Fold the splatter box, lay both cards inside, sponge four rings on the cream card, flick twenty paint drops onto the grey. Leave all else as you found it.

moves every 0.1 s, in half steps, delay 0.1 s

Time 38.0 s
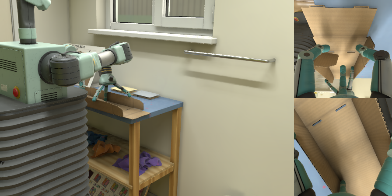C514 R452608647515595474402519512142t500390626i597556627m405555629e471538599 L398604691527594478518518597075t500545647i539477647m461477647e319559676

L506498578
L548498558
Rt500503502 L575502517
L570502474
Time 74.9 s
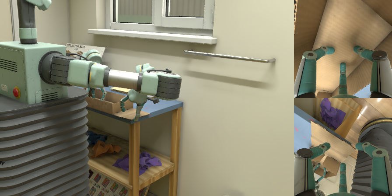C514 R485609600477589540433515427073t500455647i538523646m462522646e518554509 L428612664500600501467499594054t500539646i529483645m471483645e360564678

R471504525
R467490530e503492548
R475464531e504478545
R490434526e504466534
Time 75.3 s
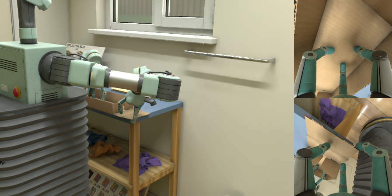C514 R481612603477589540433515427073t500455647i539523646m462522646e519556514 L428612664500600501467499594054t500539646i529484645m471483645e360564678

R495408528e503456536
R494394538i500499501
R477392553
R463398567i499498500
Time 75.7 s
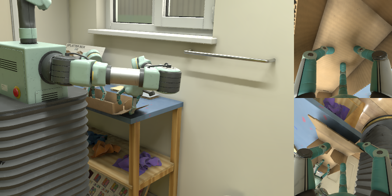C514 R480599608477589540433515428075t500455647i540524646m462522646e519549520 L428612664500600501467499594054t500539646i529484645m471483645e360564678

R442414576i497498500
R427434577i496497500
R424454569i496498500
R433472555i495498499
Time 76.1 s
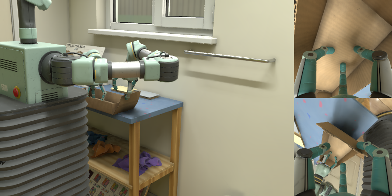C514 R472585619477589540433515427075t500455647i541523647m462522646e518541535 L428612664500600501467499594054t500539646i529483645m471483645e360564678

R461486534497504501500
R492496510495510507500i496498499
R523504490490518513500
R545508473486526520500i497499500
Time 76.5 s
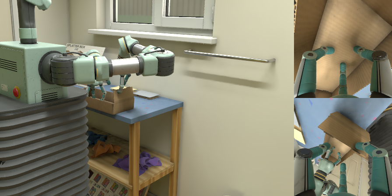C514 R464581626478589539431514429073t500455647i539522646m462522646e515539546 L428612664500600501467499594054t500539646i529483645m471483645e360564678

R559510465482532523500i498500500
R564512463482534525500
R564512463481536527500i499501500
R564512463481536527500i500501500
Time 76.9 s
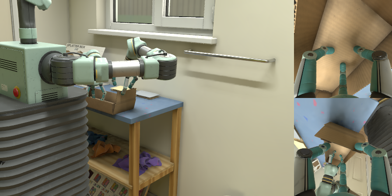C514 R472583622473590535420499440072t500455647i537521646m462522646e517542538 L428612664500600501467499594055t500539646i529483645m471483645e360564678

R567514460482532525500
R571514455483528521500
R581516442488522515500t500497500
R589524427i492502499
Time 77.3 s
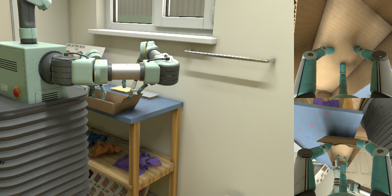C514 R483586615466589531412481457074t500457646i543521647m462522646e519545529 L428612664500600501467499594055t500539646i529483645m471483645e360564678

R588540425497506503500t500499500i499501500
R576560433i501500500
R547576456
R514582486
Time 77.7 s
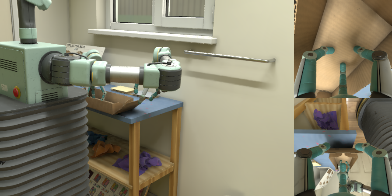C514 R498592603464588531410477463073t500455646i537523646m462522646e519548516 L428612664500600501467499594055t500539646i529483645m471483645e360564678

R482558514
R455520538e501508541
R439478551
R432450557
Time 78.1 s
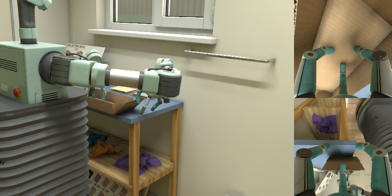C514 R498602603464588531410476463073t500455646i538522646m462522646e519552515 L428612664500600501467499594055t500539646i529484645m471483645e360564678

R424454563m498500501
R423462564m499500501
R426472563
R429484560m498500501
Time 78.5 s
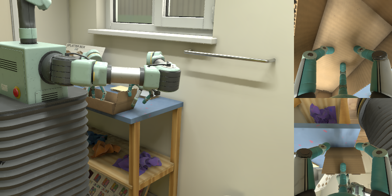C514 R487595613464588531410476463074t500455646i538522646m462522646e519549526 L428612664500600501467499594055t500539646i529483645m471483645e360564678

R432500557
R436520554
R446538545
R459552533m494503501
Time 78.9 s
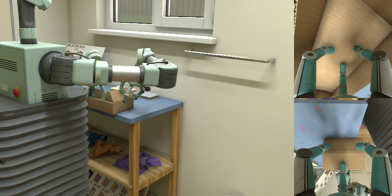C514 R476594622465588530410477463071t500455646i538522646m465520646e517550538 L428612664500600501467499594055t500539646i529483645m471483645e360564678

R475546520
Rm495503500
R495512502
Rm498502500
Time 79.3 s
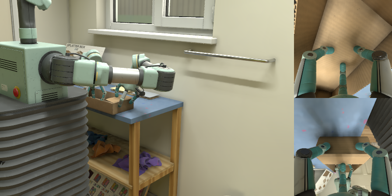C514 R470601627464588531410477463075t500455646i539522646m460523647e515554543 L428612664500600501467499594055t500539646i529483645m471483645e360564678

Rm499501500
Rm500501500
R497502501497500497500t500505500i496498500m504499500
R497508503488500487500t500512500i490495500m510495500
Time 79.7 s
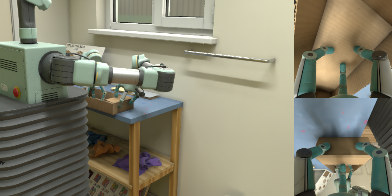C514 R470602627464588531410477463077t500455646i539522646m458524647e515555543 L428612664500600501467499594055t500539646i529483645m471483645e360564678

R494516504479500477500t500512500
R493520506474500468500t500507500i490495500m511494500
R491522505472500468500t500506500i495499500m499500500
R493520506474500468500t500505500i495499500
